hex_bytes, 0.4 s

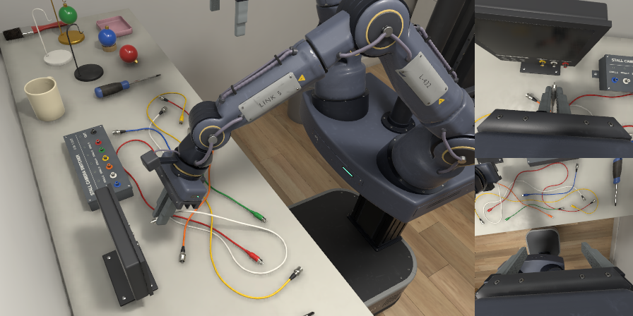R -9 375 772, 0 100 0, -45 0 89, 110. L -129 639 453, -43 87 -24, -49 0 87, 10. Base. Camera 1521, 3 72 70, 100 -4 0

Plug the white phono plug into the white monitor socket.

7FC7FF7FE8008008000008967EF8A28078087FDFF0800800800
